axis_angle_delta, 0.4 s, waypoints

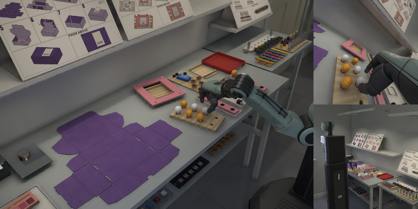R 306 -479 867, -9 -26 -96, -33 -90 27, 25, tips 20 26 149, 20 87 150, 8 52 89, -13 48 80. Base. Camera 1216 152 1623, -57 -59 -57, -71 71 -2

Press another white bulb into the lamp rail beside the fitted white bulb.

position: -0.1 0.0 -2.1; rotation: -0.60 -0.57 0.56 0.1; gripper: 2.4; thumb: 0.0 -0.1 0.0; index: 0.0 0.0 0.0; middle: 0.0 0.0 0.0; ring: 0.0 0.0 0.0
base: 0.0 0.0 0.0
